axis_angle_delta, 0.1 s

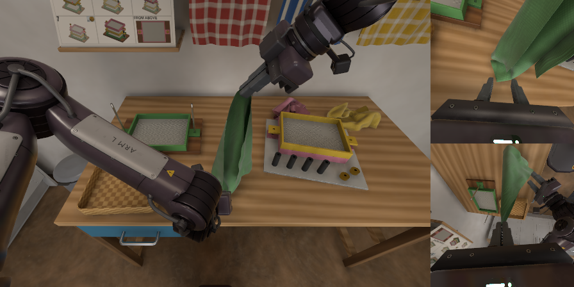R 482 -66 386, 21 57 -79, -97 0 -26, 2. L 406 -4 80, 64 -20 -74, -7 -98 21, 38. Base. Head 0 47. Camera 135 -1 597, 68 0 -73, 0 -100 0

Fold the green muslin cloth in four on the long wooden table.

right position: 0.0 0.0 0.0; gripper: 0.0
left position: -0.1 -0.9 -0.5; rotation: 0.74 -0.51 -0.44 6.8; gripper: 3.8
